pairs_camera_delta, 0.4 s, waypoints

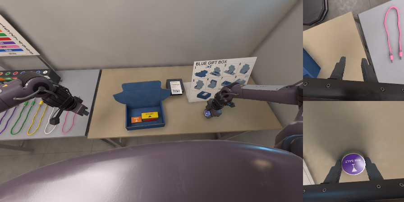R 401 89 824, 0 50 87, 2 87 -50, 51. L -376 60 633, -6 37 93, -92 -38 9, 35. Base. Camera 774, 0 -49 -87

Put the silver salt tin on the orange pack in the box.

R: position x=-36 y=-21 z=-43 rotation rx=+3.1 ry=+0.5 rz=-0.8 grip=-10 | L: position x=+1 y=+0 z=+0 rotation rx=+0.0 ry=+0.1 rz=+0.0 | base forward=+0 left=+0 turn_left=+0.0
